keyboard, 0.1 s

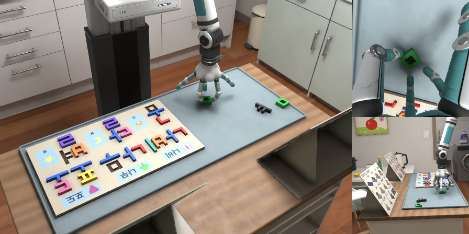R 134 847 1150, 1 100 0, 8 0 -100, 60, tips 0 -38 147, 113 -36 129, 22 31 147, -22 30 147, -113 -36 129. Base. Camera 1698, 1 65 76, 100 -1 0

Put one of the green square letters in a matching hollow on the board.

> f6 x3 thumb 0 4 0 middle -1 -2 0 ring 1 -1 0
